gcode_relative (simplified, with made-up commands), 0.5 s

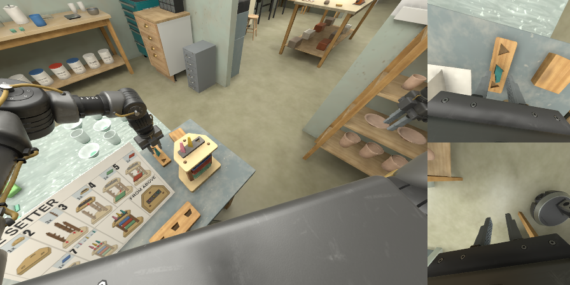R 323 -820 234, 1 1 -100, -85 53 0, 30. L 570 161 66, -1 2 -100, 51 -86 -2, 34. Base. Camera 121 -19 664, 56 -15 -81, -25 -97 0

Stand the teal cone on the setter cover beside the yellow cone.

T2 G91 G1 X-0.4 Y0.0 Z-4.5 A0.0 B0.1 C0.3 S8.7
